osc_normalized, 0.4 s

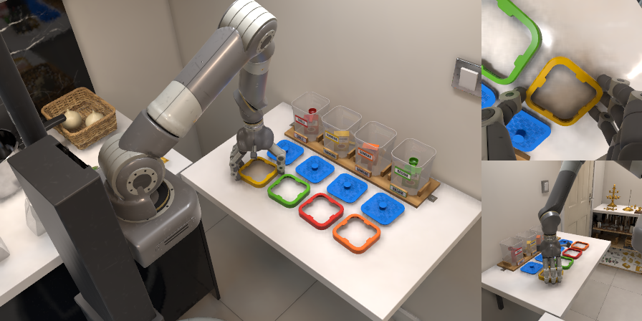R 513 102 24, 0 0 -100, -63 78 0, 121, tips 0 -70 176, 30 66 178, 0 74 178, -30 61 178. Camera -301 -829 1193, 46 58 -67, 71 -70 -11

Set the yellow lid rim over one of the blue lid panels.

[0.058, -0.005, 0.100, 0.012, 0.006, 0.000, -0.41, 0.000, -0.053, -0.007, 0.000, 0.033, 0.004, 0.000, 0.042, -0.002, 0.000, 0.031, 0.003]
